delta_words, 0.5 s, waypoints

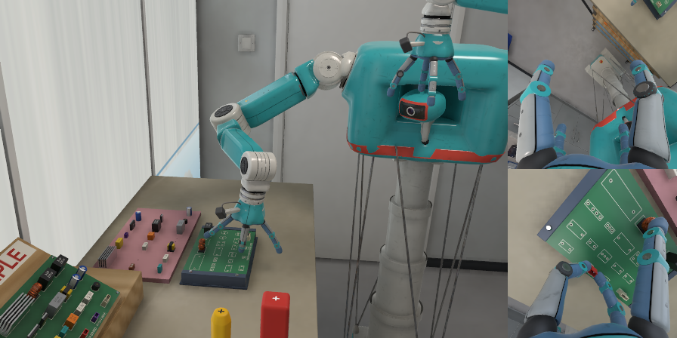R -19 599 1045, -16 99 1, 11 1 99, 10, tips 0 -12 123, 91 0 113, 0 12 123, -91 0 112. L 372 209 1022, 0 100 0, -98 0 19, 126, tips 0 73 123, 73 0 123, 0 -73 123, -73 0 123. Base. Camera 1512, 1 35 94, 100 -2 0

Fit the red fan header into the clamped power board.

R right 4 down 7 away 1 tipaway 0 close 10t500501500i502500499m500498499r500500500 L right 0 tipaway 0
